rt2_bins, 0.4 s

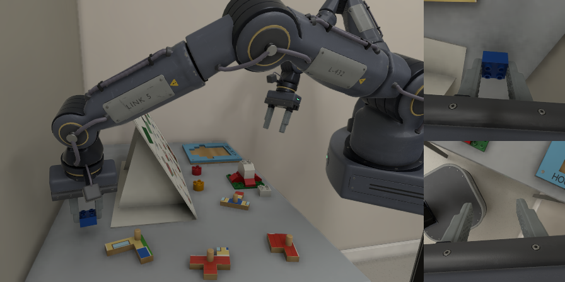R 366 -93 144, 13 32 -94, 93 -37 0, 56. L 593 507 49, 27 -22 -94, 63 78 0, 31. Base. Camera 145 879 367, 41 -87 -28, -90 -43 4

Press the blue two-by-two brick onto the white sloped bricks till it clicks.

0 128 128 128 128 128 128 126 67 138 157 132 129 123 254 128 128 128
